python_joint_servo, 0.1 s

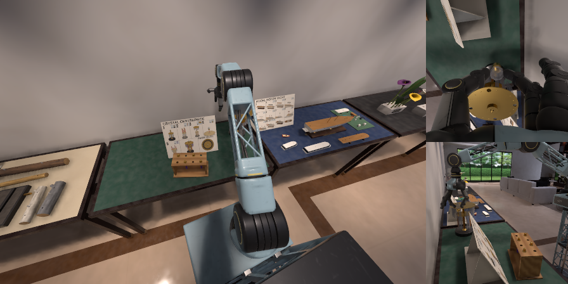R joints 15 57 -4 54 3 70 2, 913 -253 297, 1 0 -100, 94 -34 0, 25, tips 0 -26 175, 30 95 176, 0 22 177, -30 94 176. Torso joints 664. Base. Head -22 48. Camera 13 174 964, 62 -25 -74, -38 -93 0
arm.servo_j([0.261, 0.988, -0.065, 0.935, 0.061, 1.215, 0.028])
arm.gripper.move(0.025)
arm.move_thumb(0.000, -0.026, 0.175)
arm.move_index(0.030, 0.095, 0.176)
arm.move_middle(0.000, 0.022, 0.177)
arm.move_ring(-0.030, 0.094, 0.176)
torso.move(0.664)
base.move(0.000, 0.000, 0.000)
head.move(-0.385, 0.837)

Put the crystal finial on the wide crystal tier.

arm.servo_j([0.298, 0.969, -0.017, 0.895, 0.018, 1.283, -0.211])
arm.gripper.move(0.010)
arm.move_thumb(0.000, -0.017, 0.172)
arm.move_middle(0.000, 0.010, 0.173)
